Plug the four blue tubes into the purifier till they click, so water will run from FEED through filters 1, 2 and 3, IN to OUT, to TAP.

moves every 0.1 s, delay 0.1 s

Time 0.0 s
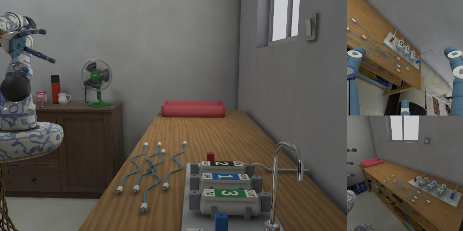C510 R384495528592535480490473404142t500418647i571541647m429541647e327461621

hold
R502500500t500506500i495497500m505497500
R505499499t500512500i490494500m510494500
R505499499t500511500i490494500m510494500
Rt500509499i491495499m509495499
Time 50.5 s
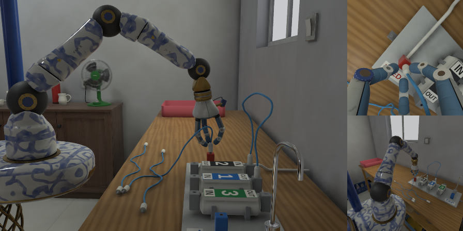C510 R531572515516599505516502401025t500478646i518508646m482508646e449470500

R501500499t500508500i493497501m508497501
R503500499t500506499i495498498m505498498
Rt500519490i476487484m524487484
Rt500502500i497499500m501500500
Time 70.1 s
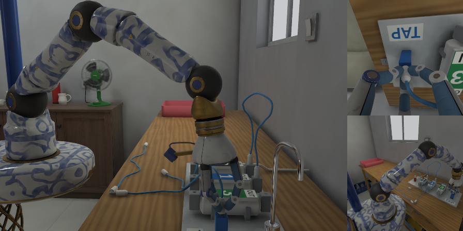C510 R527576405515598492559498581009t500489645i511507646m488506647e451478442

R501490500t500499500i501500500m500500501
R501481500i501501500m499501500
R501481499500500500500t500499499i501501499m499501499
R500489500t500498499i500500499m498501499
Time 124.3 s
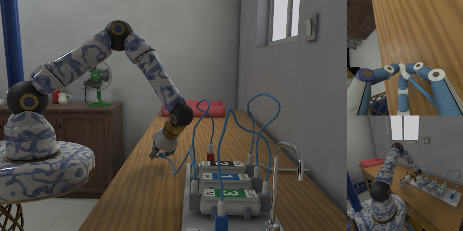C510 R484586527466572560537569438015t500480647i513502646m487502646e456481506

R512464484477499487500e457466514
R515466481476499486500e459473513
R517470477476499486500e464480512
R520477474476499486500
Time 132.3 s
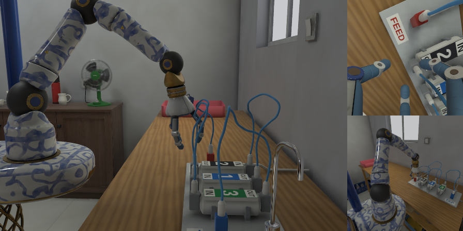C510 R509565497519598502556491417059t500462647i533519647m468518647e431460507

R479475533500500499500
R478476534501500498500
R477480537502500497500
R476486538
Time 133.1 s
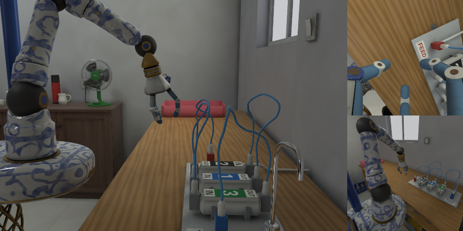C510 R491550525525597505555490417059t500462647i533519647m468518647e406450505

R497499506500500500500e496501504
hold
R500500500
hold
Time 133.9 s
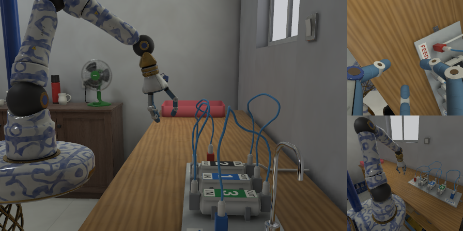C510 R489550527525597505555490417059t500462647i533519647m468518647e404450506

hold
hold
hold
hold
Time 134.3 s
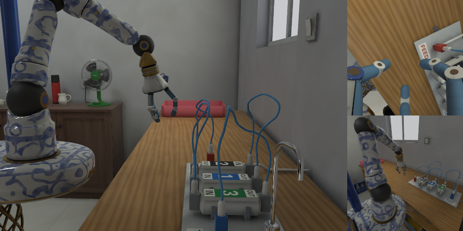C510 R489550527525597505555490417059t500462647i533519647m468518647e404450506

done
